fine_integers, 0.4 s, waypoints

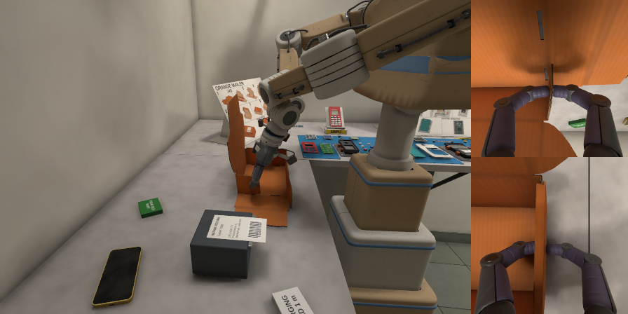R 394 -131 22, 44 -2 -90, -8 -100 -2, 4, tips 0 -20 132, 0 1 127. L 432 106 39, 34 -6 -94, 7 100 -3, 0, tips 0 9 129, 0 -6 130. Base. Camera 414 800 412, 9 -92 -38, -100 -9 -1
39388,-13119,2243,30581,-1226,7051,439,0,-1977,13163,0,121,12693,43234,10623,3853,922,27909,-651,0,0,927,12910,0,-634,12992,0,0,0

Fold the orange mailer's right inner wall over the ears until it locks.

39352,-13131,2108,30562,-1238,7039,0,0,-973,12832,0,-1953,10533,42942,10488,3602,917,27908,-642,0,0,133,12417,0,599,12196,15,-6,0
